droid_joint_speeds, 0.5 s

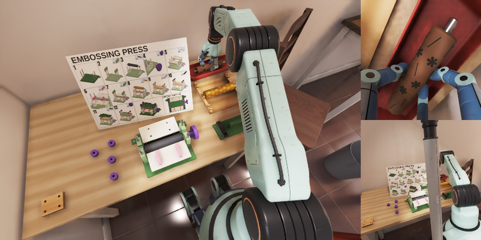R joints 18 55 48 5 65 -22, 624 -212 21, 3 1 -100, 100 4 3, 32, tips 0 -31 147, 14 14 143, -15 14 143. Torso joints 189. Base. Head -22 60. Camera 39 185 642, 46 -19 -87, -37 -93 0

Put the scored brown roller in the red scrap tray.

[0.00, 0.01, -0.01, 0.00, 0.00, 0.00, 0.63, 0.000, -0.039, 0.009, 0.037, 0.024, 0.010, -0.037, 0.024, 0.010, 0.000, 0.000, 0.000, 0.000, 0.00, 0.00]
